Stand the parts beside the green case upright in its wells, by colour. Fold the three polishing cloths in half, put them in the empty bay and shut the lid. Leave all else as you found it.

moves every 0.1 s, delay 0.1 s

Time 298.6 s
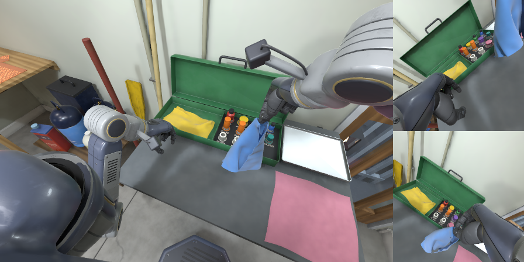C550 R540571315485599504530500595000t515545623i516560624m506544565r490542558l478541553e611546265 L476618327507600498443502418021t513478623i518427627m507456574r490458564l478460558e434632273 E522550

R500500499 L511499493504507503500t501499501i498503499r500501501l501500501
R500500499 L510499494504507503500r500501502l501501501
R500501500 L510500494504508504500t501499500r500501501
L510500494505508504500t502499500i499501499
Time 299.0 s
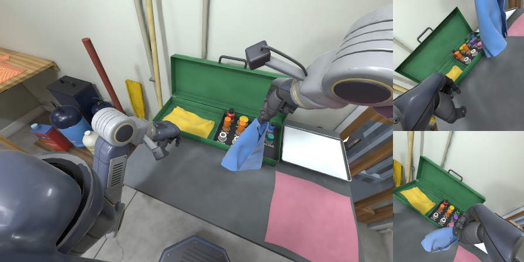C550 R541572315485599504530500595000t515545623i516560624m506544565r490542558l478541553e611546265 L481618325501600504433504426019t514477624i516430626m507456574r490459566l479461560e435632274 E522550

R500500500 L511500493505507504500
R501500500 L511500493504507504500
R501501500 L511500493504508503500
L510500494504508503500
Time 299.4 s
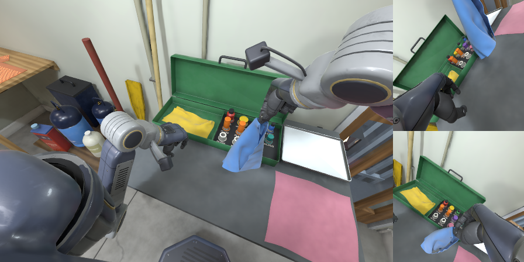C550 R541572316485599504530500595000t515545623i516560624m506544565r490542558l478541553e611547265 L485618323496599511425504434018t515476624i515431625m507456574r490460566l479461560e436632274 E522550

R500500499 L510500494504507504500
R500501500 L510500494504507504500
L510500493504508504500
R500500500 L511500493504508503500
